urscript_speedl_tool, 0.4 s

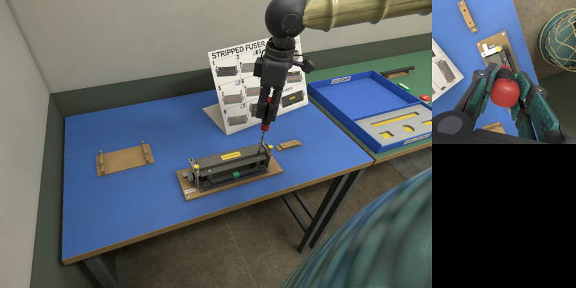R 148 415 570, 0 100 1, -30 1 -95, 31. Base. Camera 671, 2 69 72, 100 -3 0

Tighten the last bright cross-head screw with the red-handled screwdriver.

speedl(in_tool([-0.072, 0.047, -0.031, 0.00, 0.00, -1.76]), a=5)
rq_move(206)
set_base([0.000, 0.000, 0.000])
